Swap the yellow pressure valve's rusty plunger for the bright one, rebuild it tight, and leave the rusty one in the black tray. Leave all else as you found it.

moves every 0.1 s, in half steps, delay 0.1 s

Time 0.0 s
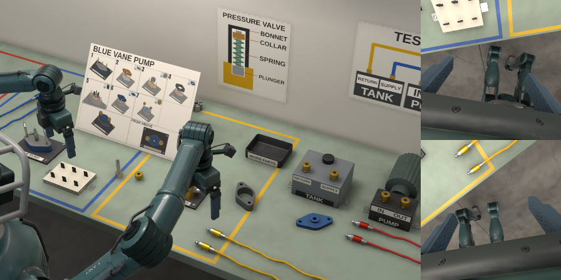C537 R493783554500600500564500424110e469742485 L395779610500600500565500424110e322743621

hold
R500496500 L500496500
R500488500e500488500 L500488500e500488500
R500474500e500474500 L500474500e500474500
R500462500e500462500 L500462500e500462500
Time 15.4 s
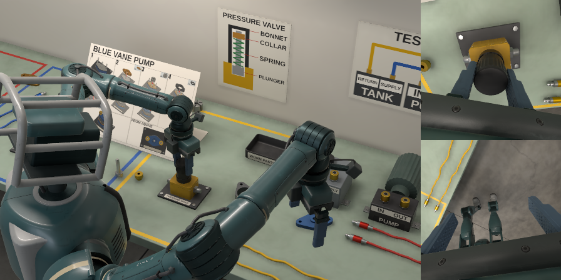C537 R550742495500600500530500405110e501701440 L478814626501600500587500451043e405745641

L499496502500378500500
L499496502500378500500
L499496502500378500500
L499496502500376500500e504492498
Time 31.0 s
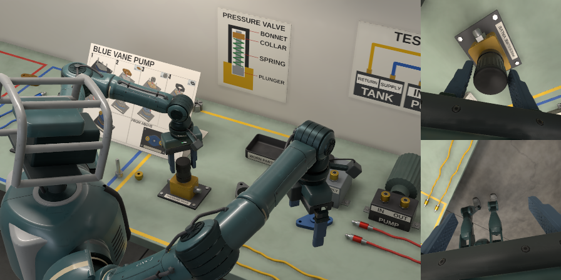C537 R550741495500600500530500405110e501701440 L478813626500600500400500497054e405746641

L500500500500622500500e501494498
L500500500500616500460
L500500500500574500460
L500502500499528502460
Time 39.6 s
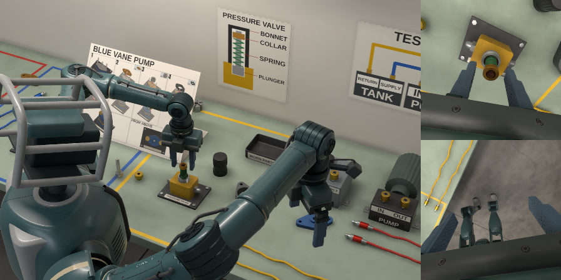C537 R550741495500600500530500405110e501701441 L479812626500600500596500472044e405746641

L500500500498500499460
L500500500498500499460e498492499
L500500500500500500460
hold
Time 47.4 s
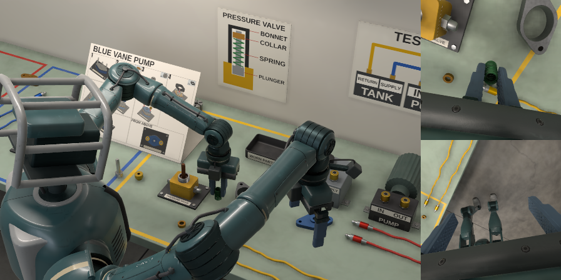C537 R550741495500600500530500405110e501701440 L505824604500600500596500472019e440745634

L500552500
L500526500
hold
hold
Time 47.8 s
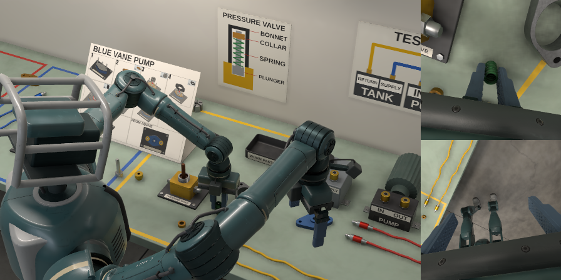C537 R550741495500600500530500405110e501701440 L505833604500600500596500472019e442748634

hold
L499502502500500500517
hold
hold
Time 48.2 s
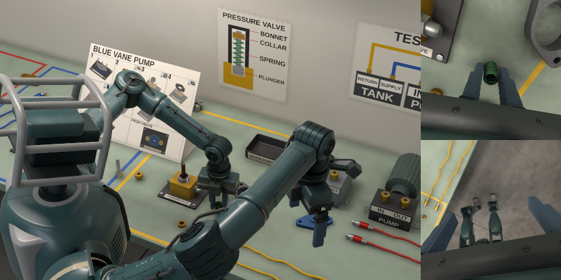C537 R550741495500600500530500405110e501701440 L505833605500600500596499472033e441748634

hold
L500486500
L500462500
L496438505507512498500
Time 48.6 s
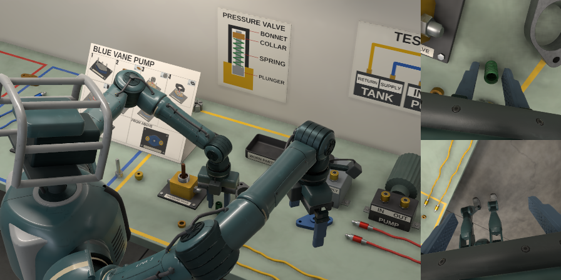C537 R550741495500600500530500405110e501701440 L505828605501600500596499472036e440747634

L486424514518532494500
L470424527526548488497
L448432540530556483500e411474524
L433446548527558481500e380492527
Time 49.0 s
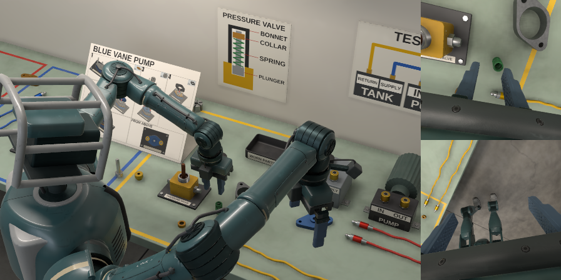C537 R550741495500600500530500405110e501701440 L496813611514598517580499440033e428741638

L428458551524558478500
L426470550523558475500
L426476547522556474500
L437486541515544479500
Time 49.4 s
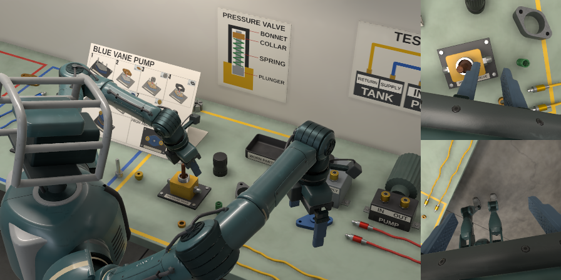C537 R550741495500600500530500405110e501700440 L481806622540589521548499412033e394750640

L454500529508526488500
L473510516504510495500
hold
hold
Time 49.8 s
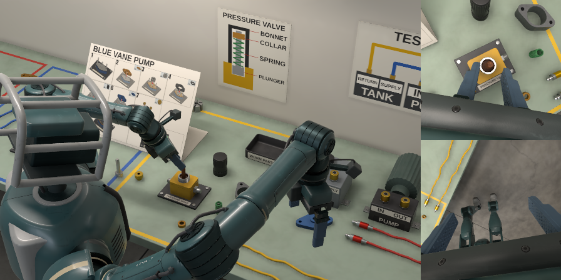C537 R550741495500600500530500405110e501700440 L476808625545587520541500409033e379757635

hold
L508518506
L515536510
L517540511500502500500
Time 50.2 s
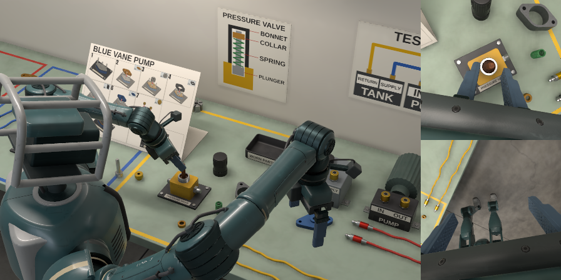C537 R550741495500600500530500405110e501700440 L478811626544587520542500409033e381756636

L515534510
L509520505
hold
hold
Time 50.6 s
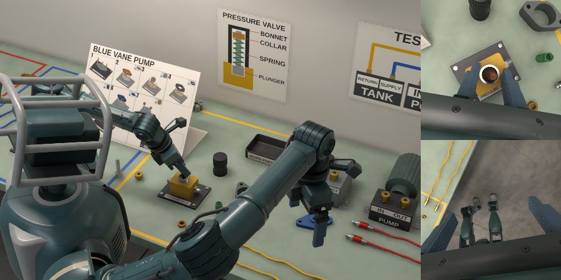C537 R550741495500600500530500405110e501700440 L480816627545587520541500409033e383755637

L500500500500500500467
hold
hold
hold
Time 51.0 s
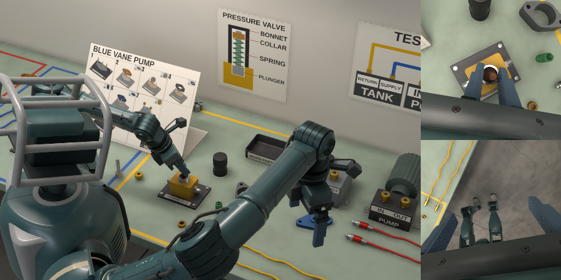C537 R550741495500600500530500405110e501700440 L480816627545587520541500409011e383755637

hold
L499500502
L499498502
L499488502
L499474502
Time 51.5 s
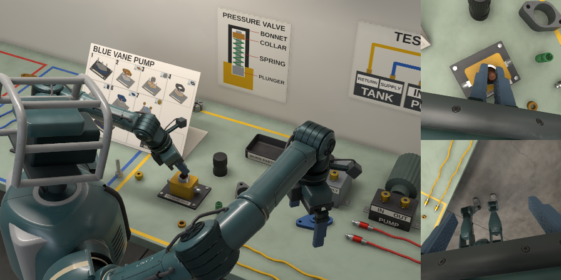C537 R550741495500600500530500405110e501700440 L480814627545587519541499409011e383755637

L499460502
L503454503502498501500
L524454518502496501500
L550460534500494500500
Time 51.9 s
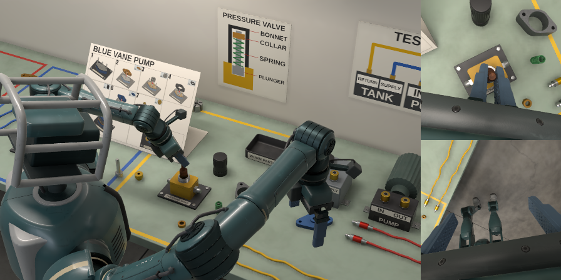C537 R550741495500600500530500405110e501700440 L481806629544587521542500409011e384754637

L572476551500492500500
L586492559500490500500
L590502563500490500500
L590504563501490498500
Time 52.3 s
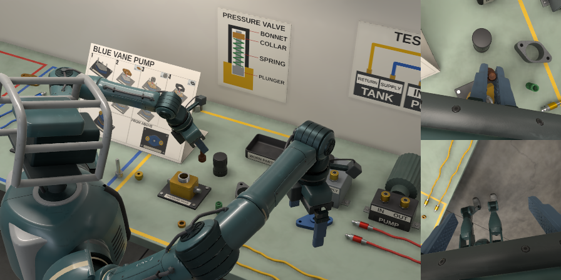C537 R550741495500600500530500405110e501700440 L501804642542588523549500413011e401747641

L590504563501490498500e589472500
L590504563501490498500
L591502566501490498500
L589506565500490500500
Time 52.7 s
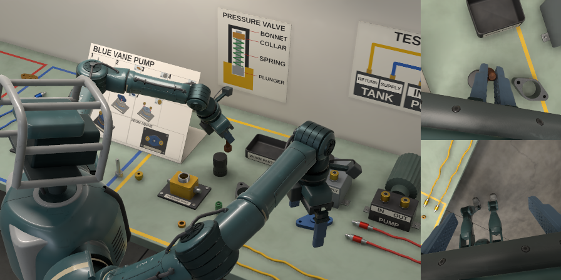C537 R550741495500600500530500405110e501701441 L521804655540588526555500417011e421743639

L588508564500490500500
L588510564501490498500
L580526560503490500500
L568540552503492500500
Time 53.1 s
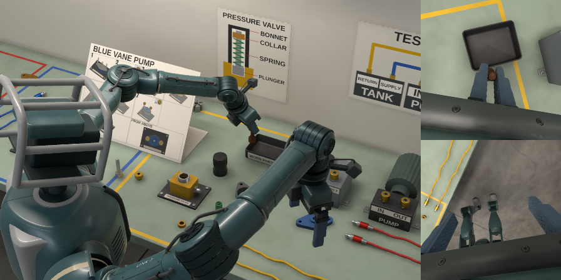C537 R550741495500600500530500405110e501701441 L537807666539588529560500420011e443746633

L545548533503494500500e575536461
L520546517
L505528507
hold
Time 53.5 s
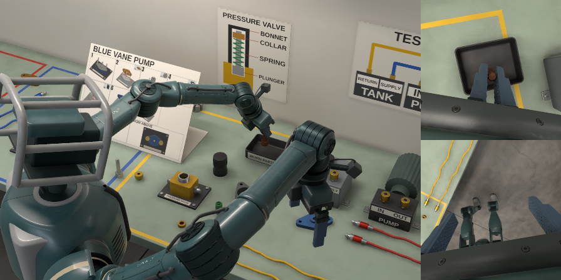C537 R550741495500600500530500405110e501701440 L543816671538587531562500422011e453752627

hold
hold
hold
L499500502
hold
L499500502
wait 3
L497520500
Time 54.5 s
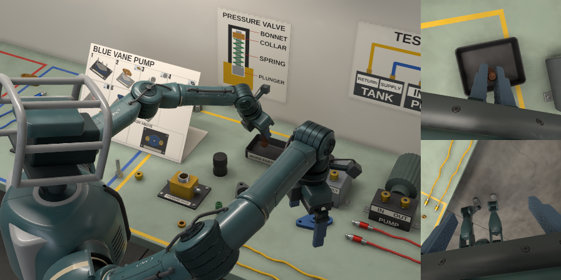C537 R550741495500600500530500405110e501701440 L543816671538587531562500422011e453752627

L497542500
L500552500
L502544501500500500519
L500526500
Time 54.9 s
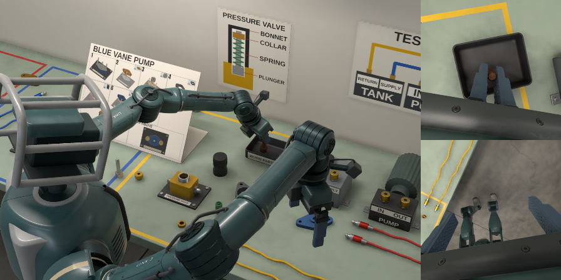C537 R550741495500600500530500405110e501701440 L543824671538587530562500422011e455758626

hold
hold
L500498500
L500488500
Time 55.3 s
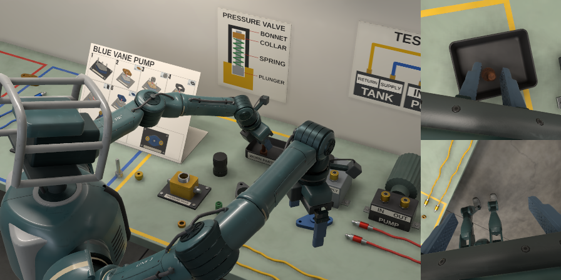C537 R550741495500600500530500405110e501701440 L543826671538587530562500422030e455758625

L500474500
L500458500
L494450498498500499508
Re500500500 L468454486496500505500e458456528
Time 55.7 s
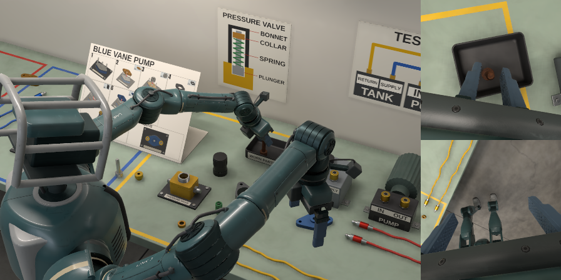C537 R550741495500600500530500405110e501701440 L542818671538587530562500422034e452754627

L437466475494500508500e431448538
L413480463492500509500
L397492458491500511500
L394498455491500511500
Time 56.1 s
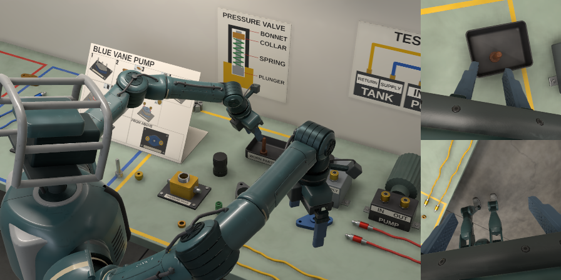C537 R550741495500600500530500405110e501701440 L525813664533591526562500422038e435745636

L396500456490500512500
L394500458490500512500
L393500459490500512500e406500512
L390502462491500511500
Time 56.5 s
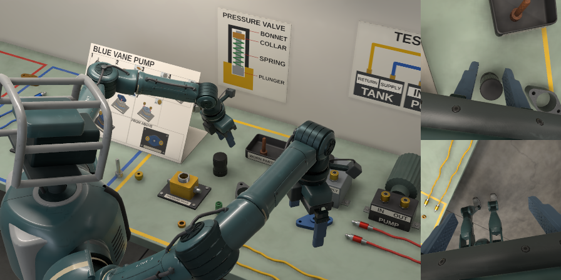C537 R550741495500600500530500405110e501701441 L503813656525595520562500422038e415745640

L391502465491500511500
L388500471490500512500
L387498475490500512500
L388500481490500512500
